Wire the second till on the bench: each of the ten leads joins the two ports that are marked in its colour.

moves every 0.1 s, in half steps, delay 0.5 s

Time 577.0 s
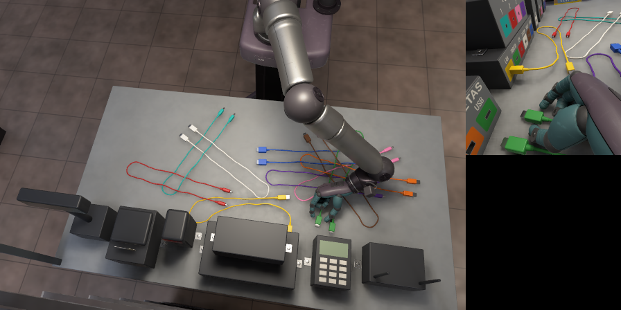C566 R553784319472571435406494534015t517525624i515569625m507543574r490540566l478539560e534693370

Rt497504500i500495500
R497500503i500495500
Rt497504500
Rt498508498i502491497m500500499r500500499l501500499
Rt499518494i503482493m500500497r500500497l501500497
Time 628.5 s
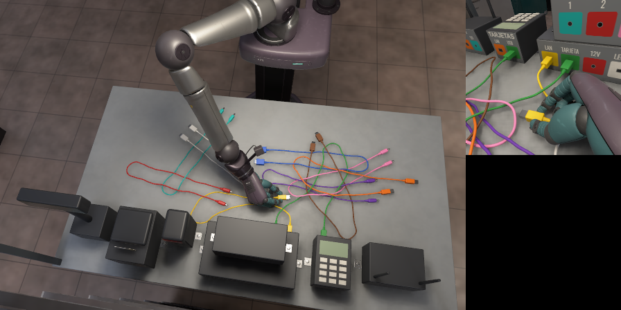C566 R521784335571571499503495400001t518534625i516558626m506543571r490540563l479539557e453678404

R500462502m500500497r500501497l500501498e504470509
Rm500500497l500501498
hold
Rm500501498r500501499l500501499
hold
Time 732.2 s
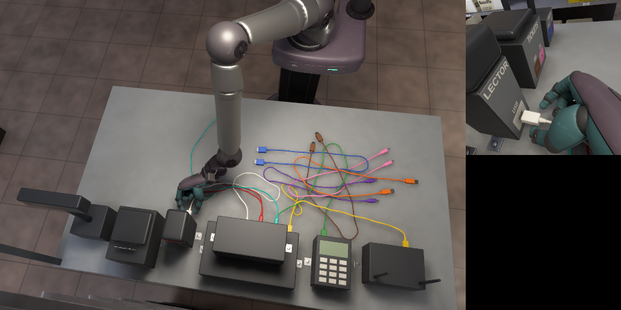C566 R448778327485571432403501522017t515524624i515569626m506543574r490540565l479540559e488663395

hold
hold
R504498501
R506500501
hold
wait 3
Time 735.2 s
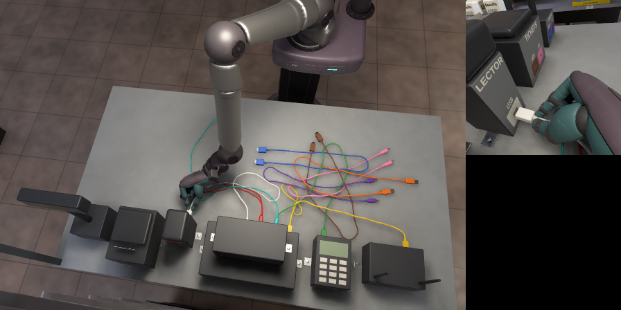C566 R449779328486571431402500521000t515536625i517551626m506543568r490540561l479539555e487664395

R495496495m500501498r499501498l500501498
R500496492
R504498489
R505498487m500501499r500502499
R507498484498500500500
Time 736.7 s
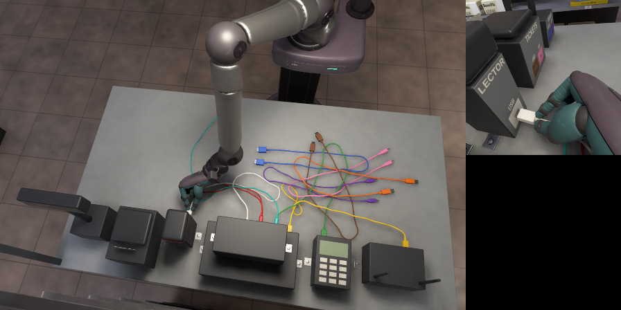C566 R448778327485571431402500522000t511537625i517552626m506545564r490543557l478541552e488664394

hold
hold
R503494467
R501492465
hold
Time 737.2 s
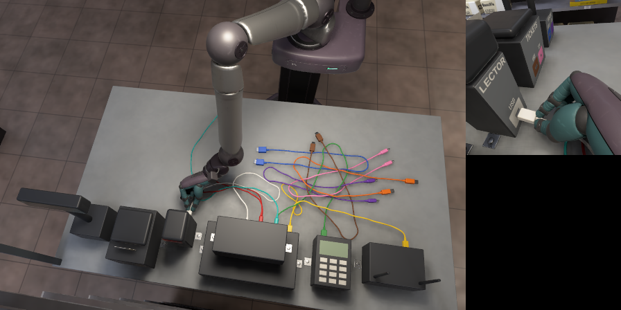C566 R448778327484571432403500523000t512538624i516552626m506543568r490541560l478540555e488664393

hold
R506500472
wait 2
R506500478
R505500485
R504500491
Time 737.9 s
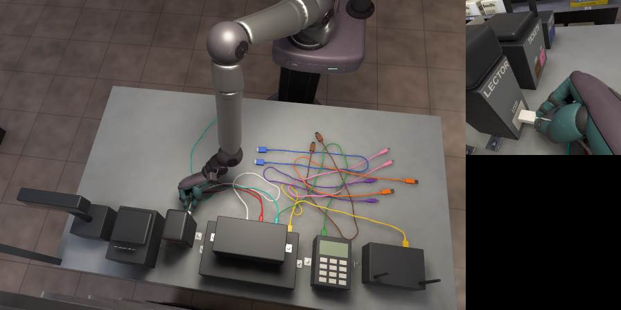C566 R448777326484571432403500522000t512538624i516553626m506543568r490541561l478540555e489664393

R503500497
R504500501
R503498505
R503498505
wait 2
R505500503i501491497m500500501l501500501
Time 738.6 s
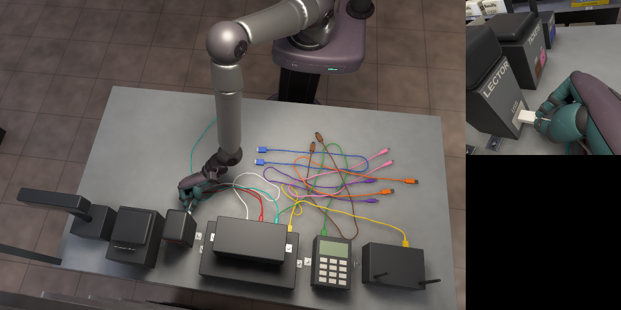C566 R448777326485571431402500521000t513538624i516553626m506543568r490541561l478540555e488663394

Rt500502499i500497499m500500502r500500502l501500502
Rt500493500i499508500m500500504l501499502
Rt500488500i498516500m500500505r500500502l500499503
Rt500487501i498516500r500500502
Rt500492501i499513500r500500502
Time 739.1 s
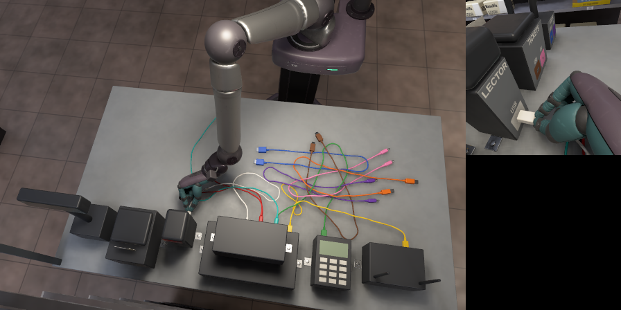C566 R448777327485570431402500521000t515540624i517550625m506543568r490541561l478540555e488663395

Ri500504500r500500502l500500502
hold
R501494504r500499501
R502480518r500499501
R506462536500498500500e495462532
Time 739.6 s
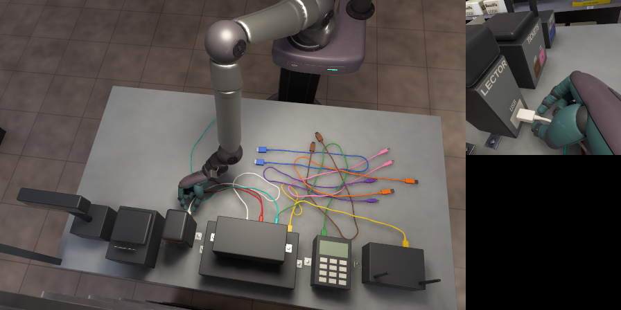C566 R448777327486571431402500521010t515528624i515565625m506543574r490541564l479539558e488663395

R510450563500486500500
R512450583500470502500
R513466587500452502500
R512484581498442500500
R512498575498436500500
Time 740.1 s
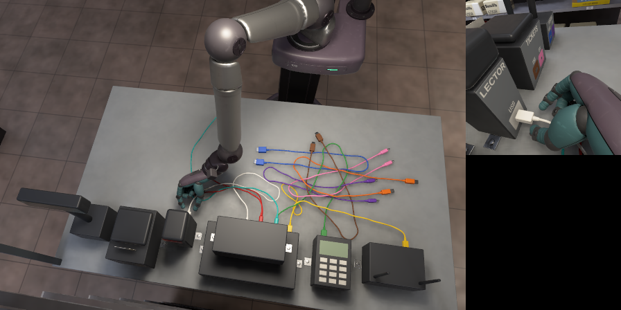C566 R448775329486571431402500521013t515526625i515567625m506543574r490540566l478539560e487660397

R509502572498434500500
R511502567500434500500e441528662
R510502563500438500500e448544673
R508500558498444500500e461552668
R503498553498450502500e476552642
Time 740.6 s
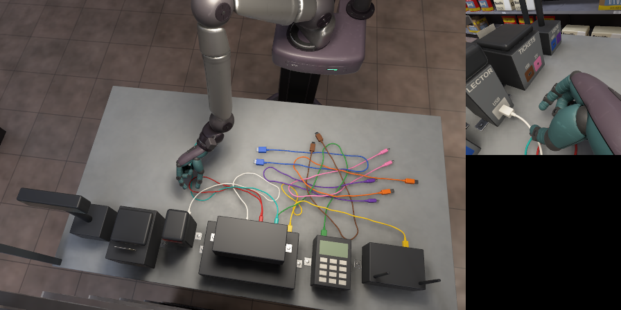C566 R451768346507571430401499489013t515527625i515567625m506543574r490540566l478539560e478653419

R500498549499456504500e490534594
R500500549499454504500e500504529
R508502554498446502500e507480474
R513502559500438500500e507476447
R516502564502434500500e503490448
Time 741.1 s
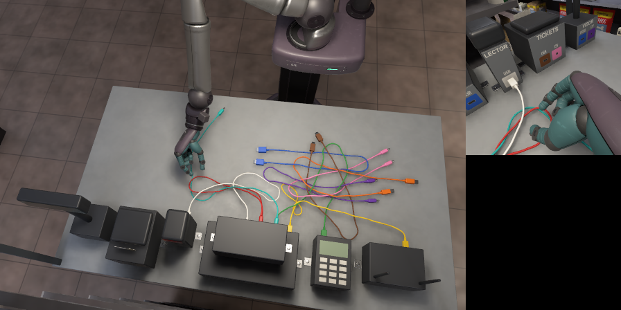C566 R454769358537570439415499447013t515527625i515567625m506543574r490540566l478539560e467660452

R515500568502432500500e498502455
R515500568500432500500e494514462
R516500566500432500500e491522467
R516500566500432500500e489528470
R516500564500432498500e489532470
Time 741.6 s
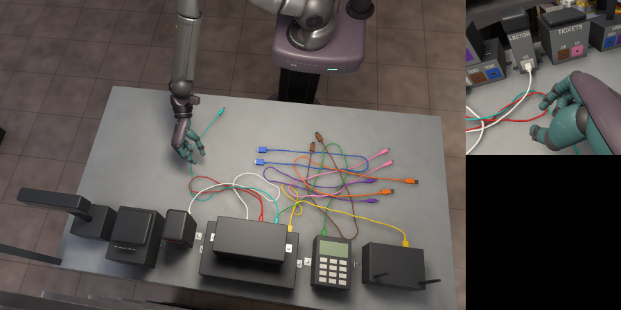C566 R455769370556571456442496419013t515527625i515567625m506543574r490540566l478539560e468659450

R516500564500432498500
R516502564500432500500e495528450
R516502564498432500500e500526433
R517506562498432500500e505526419
R519510559500434498500e508530414
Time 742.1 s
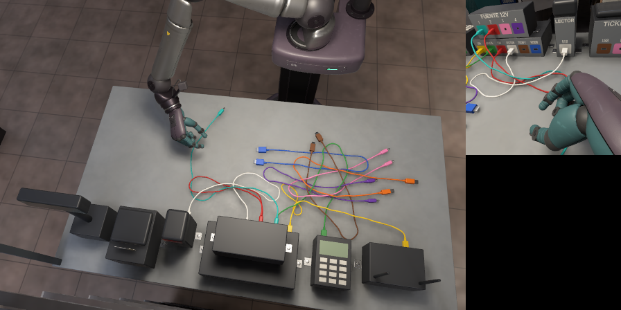C566 R459769386570571489488496401013t515527625i515567625m506543574r490540566l478539560e466663444

R519514557500436498500e512532414
R518516553500440498500e517530417
R515514548500446500500e519526420
R512510538500456500500e520522430
R510506527500470500500e517516447
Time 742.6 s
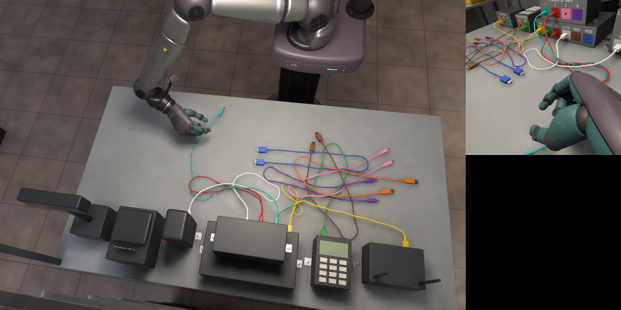C566 R462770401567571523537495407013t515527625i515567625m506543574r490540566l478539560e467669430

R507504515e512508469
R504502507500494500500
hold
hold
hold
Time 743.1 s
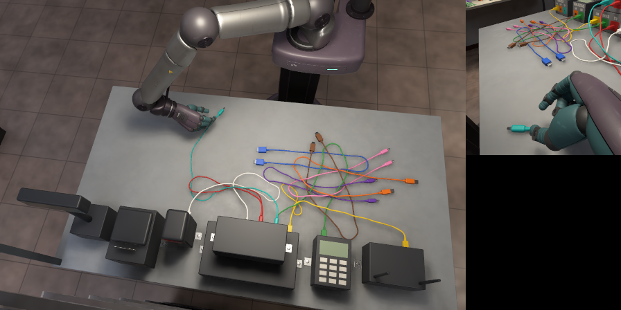C566 R464773411555570545568495426013t515527625i515567625m506543574r490540566l478539560e471674415

R517510513
R532522526500498500500e506502489
R540536532e508512480
R537542531e504522481
R525544521
R515536513
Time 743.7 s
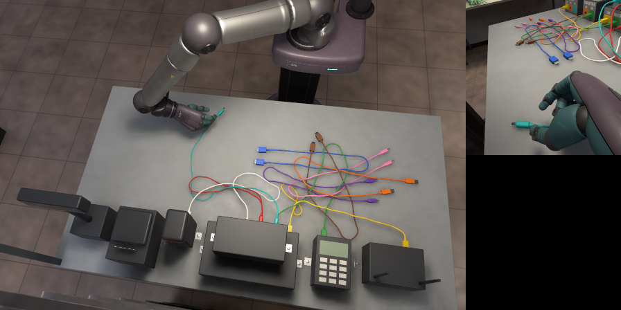C566 R464774412554570547569495428013t515527625i515567625m506543574r490540566l478539560e471674413

R507524505
hold
R502504502
hold
hold
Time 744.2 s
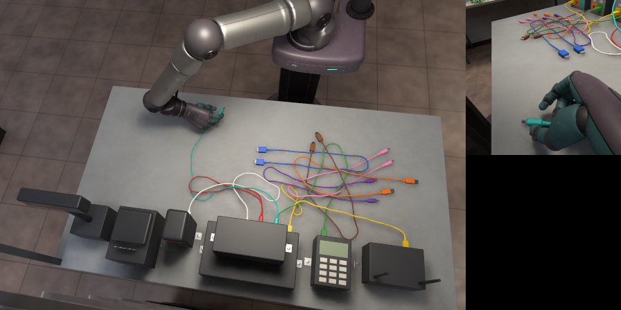C566 R470782417553570547570495429013t515527625i515567625m506543574r490540566l478539560e472679410

Rt497500500
Rt498505500i500495500
hold
Rt498505500i500495500
Rt497506500i500495500
Rt497506500i500495500
Rt497506499i500495500
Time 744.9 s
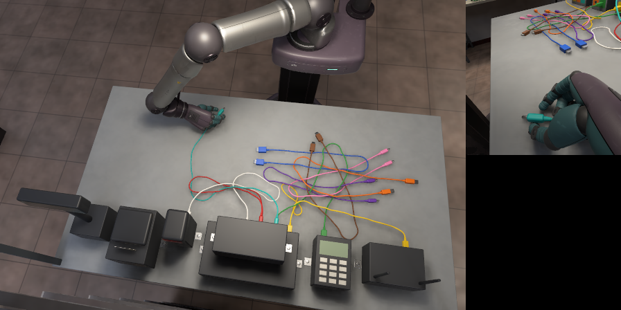C566 R470784418553570548570495429012t517528625i516566625m506543574r490540566l478539560e472680410

Ri501494500
Rt498510497i502492497r500500499l501500499
Rt499518493i503484493m500500497r500500497l501500497
Rt500525490i504478489
R502492502m500500497r500500497l501500497
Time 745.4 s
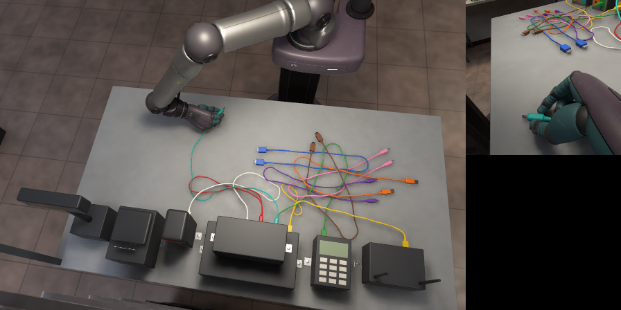C566 R470784418553570548570495429002t518534625i516559626m506543574r490540566l478539560e472680410

R502480502t499516494i503485494m500500497r500500497l501501497
R502464502t499510497i502491497m500500497
R502450502m500500497r500500497l500500498
R502444502m500500497r500500497l500500498
R502448502m500500497l500500498
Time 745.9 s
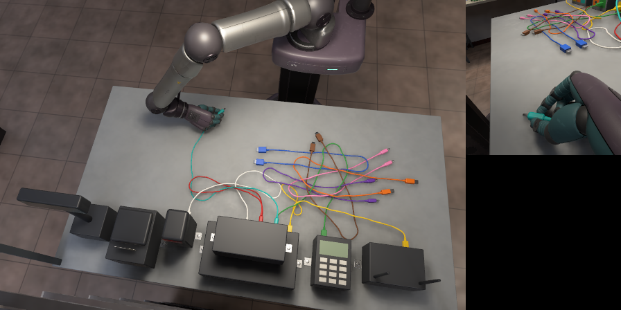C566 R471784418553570547570495429000t518536624i516557625m506544571r490540563l479539557e472680410

R502462502
Rm500500497r499501498l500501498
R502490502
hold
Rt501510497m500501499r500502499l500501499
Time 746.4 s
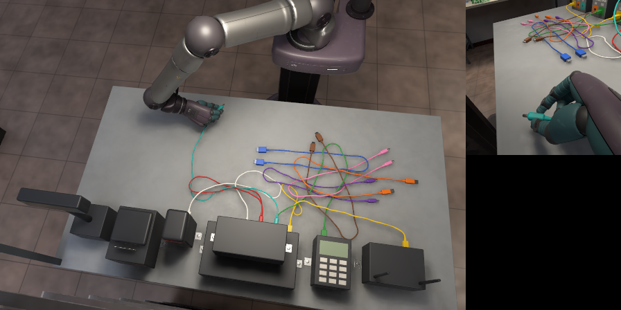C566 R471775418553570547570495429000t517536625i517558625m506544567r491540558l479540553e474672409

hold
R504498499500502500500t501512496i501488496
R518496488500510500500t501516494i502485494e500488508
R535492474500522500500
R558490455500536500500t501516494i503484494
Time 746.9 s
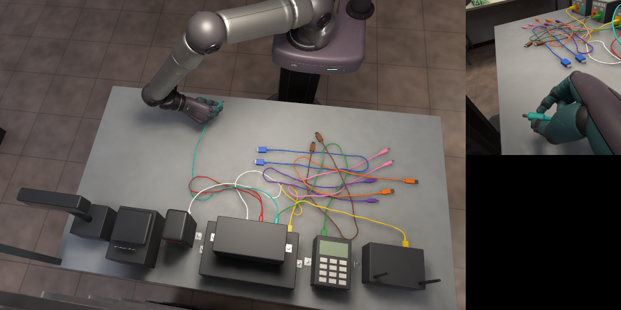C566 R471772418553570547570495429000t517536625i517558625m506544564r490541556l478541551e475670409

R574488443500546500500
R589490430498556500500
R600492423498562500500t501517494i502482493
R605494420500566500500t502521492i503479491e523444511
R609496417500566500500t502524490i504476489e521446514
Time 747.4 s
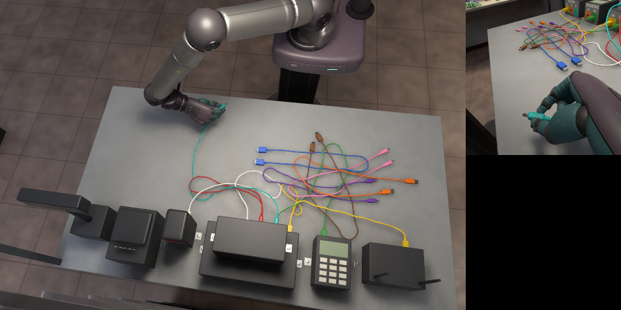C566 R476771414558570542562495422000t518536624i517558625m506545563r490542556l478541551e475666410

R609496417500566500500t502527488i505473487
R611496417500566502500t502530486i506470485
R611496417500568502500t503533483i507467482
R611496417500568500500
R608498421500566500500
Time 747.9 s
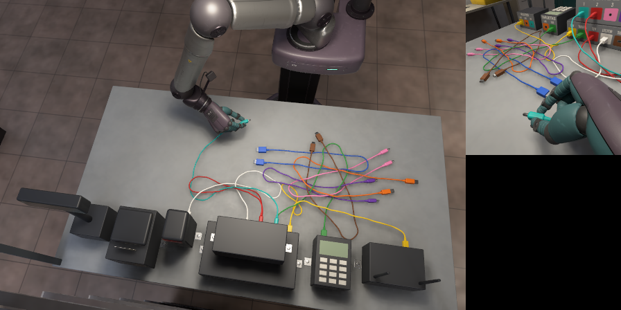C566 R497770396570570512522495403000t519537624i516558625m506545563r490542556l478541551e480655411

R606498424500562500500t501532484
R605498426500562500500
R604498424500562502500
R602500425500562502500
R604502422500562502500
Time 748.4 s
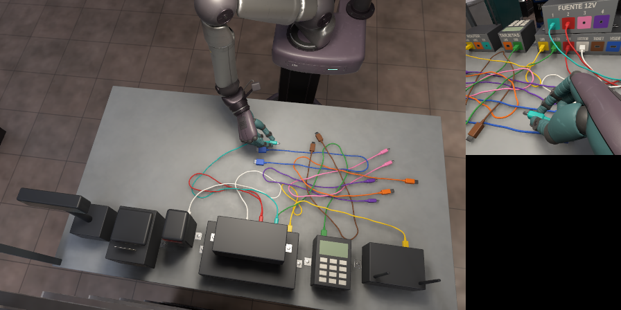C566 R520769376568570477474494404000t520538624i516557625m506545563r490543556l478541551e483650412

R606502422500564502500
R611500419500566502500
R615500416502568502500
R617500415502568502500
R617498415502570502500
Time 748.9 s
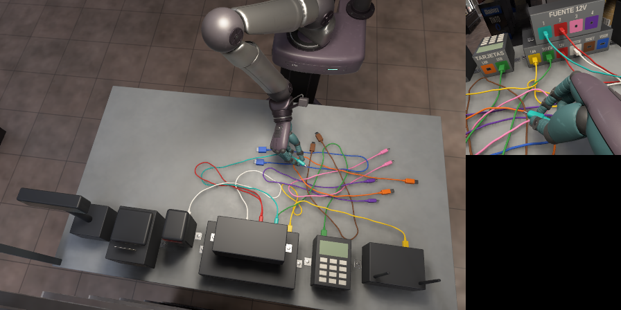C566 R542769358552569450434495425000t520538624i516557625m506545563r490543556l478541551e489662394

R617498415502568502500t498529487i506470484m500500499l500501500e652570426
R617500415502568502500t497521491i505477489m500501499r500501499e675534439
R616500413500568500500t496514495i503483493l500501499e697508457
R612502412500564500500e702496477
R601510409500560498500t499518493i504480491e689498496
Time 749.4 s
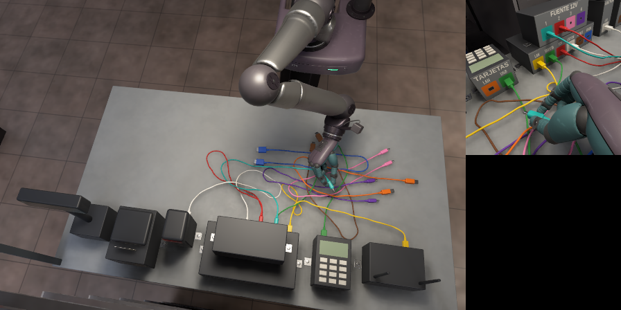C566 R565769339522570432407495464000t520538624i516557625m506545563r490543556l478541551e512683371

R577518412500546498500t501522491i505477490l501499501e657512507
R546530418500530498500t502526489i504474488
R518534433500516498500t504529487i504471485
R501530447t504532485i507469483
R494518464t504533484i507467482
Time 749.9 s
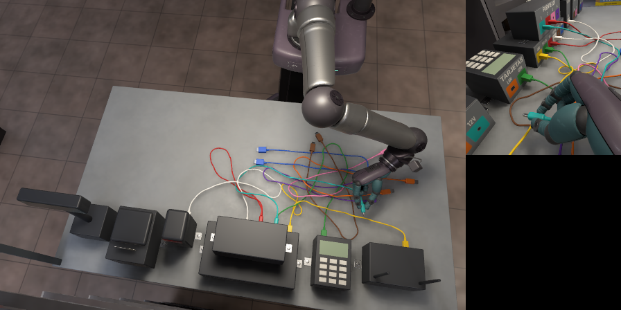C566 R588770320487571431401494512000t517536624i517558625m506546562r490543555l478543550e552687363

Rt504530486i506470484
R497502495t503522491i504477490l500501500
Rt502515495i503484494l500501499
hold
hold
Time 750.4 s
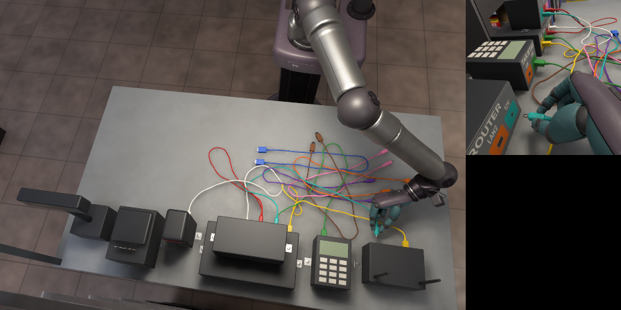C566 R594777306478571433404495526000t516537624i516557625m506546562r490543555l478542551e567694364

Rl500499501
hold
R497496503t503516494
hold
hold
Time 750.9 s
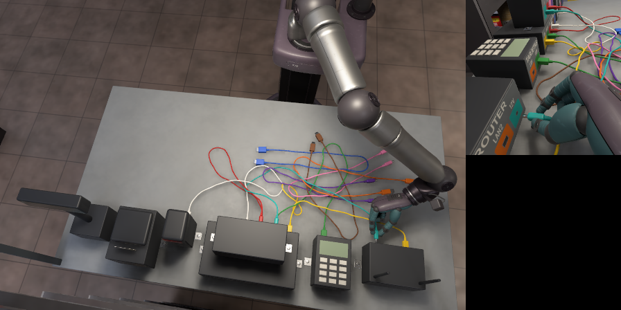C566 R594777305478571433404495526001t517536625i517558625m506546562r490543555l478543550e567694364

R497498503
hold
hold
hold
R498498498
R497498495502498500500
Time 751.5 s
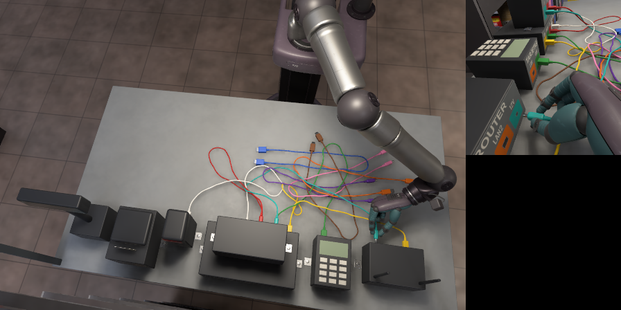C566 R594777305478571433404495526000t518536624i517558625m506546562r490543555l478542551e567694364

R494498493
R494498491504498499500
R496498493502498500500
R496498493
R497498495
R497498495
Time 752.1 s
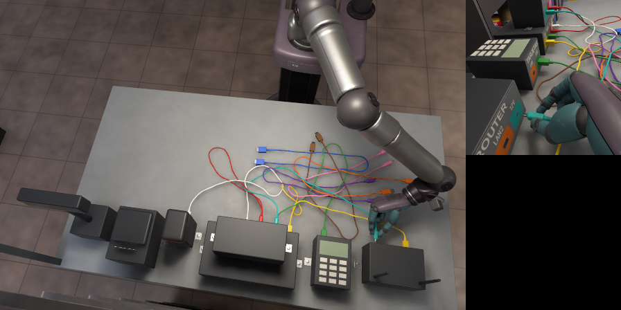C566 R593777304479572433403495525000t518536624i517558625m506546562r490543555l478542551e566694364

R498498492
R498498492
R498498490
R497498488t504519493i503480491r500500501
R497498488t504522491i504477489
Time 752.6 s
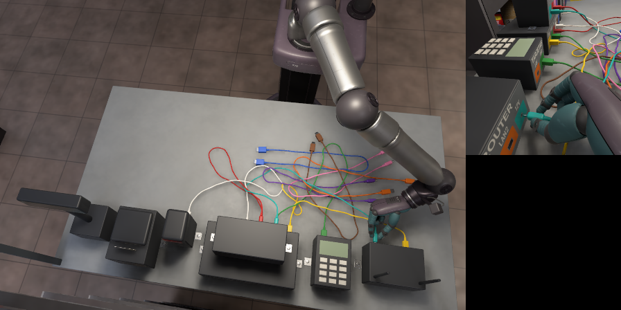C566 R593777302480572434403495524000t518536624i517558625m506546562r490543555l478542551e566694364

R497498488t504525489i504474487
R497498486t504529487i505472485
R495498487t505531485i507469484
R495498485t505533484i507468482
R494498483
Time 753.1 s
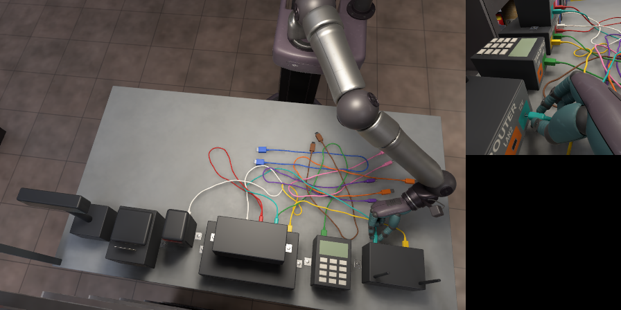C566 R593777301479573434403494524000t518537624i517558625m506546562r490543556l478542551e567695364

hold
Rt502533483i507468483
R495500485
hold
hold
